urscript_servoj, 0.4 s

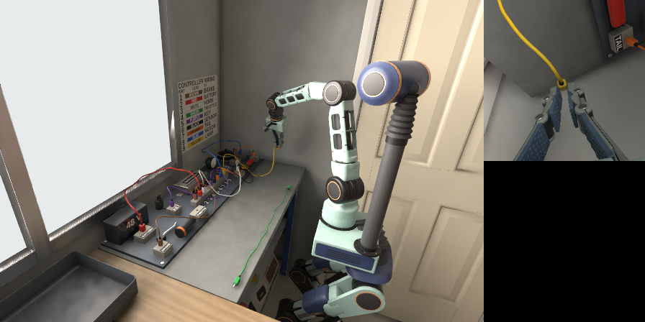R joints 44 12 12 99 -29 58 -96, 398 -369 165, -1 -44 -90, 97 -21 9, 12. Torso joints 230. Base. Camera 47 1017 678, 35 -85 -40, -92 -39 3
servoj([0.7671, 0.2123, 0.2114, 1.7304, -0.5124, 1.0204, -1.6735])
rq_move(233)
set_torso([0.230])
set_base([0.000, 0.000, 0.0000])

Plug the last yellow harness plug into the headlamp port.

servoj([0.7971, 0.4528, 0.2716, 1.2194, -0.0930, 1.3951, -1.6757])
rq_move(255)
